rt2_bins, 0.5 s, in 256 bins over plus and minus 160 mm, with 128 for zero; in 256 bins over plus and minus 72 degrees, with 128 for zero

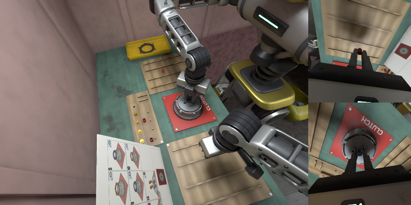R 310 4 86, -1 0 -100, -71 70 0, 20. L 330 239 102, 0 0 -100, 100 0 0, 14. Base. Camera 505 312 599, -7 -54 -84, -96 26 -9

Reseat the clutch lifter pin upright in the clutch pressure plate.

0 128 128 138 128 128 128 208 128 128 128 128 128 128 237 128 128 128
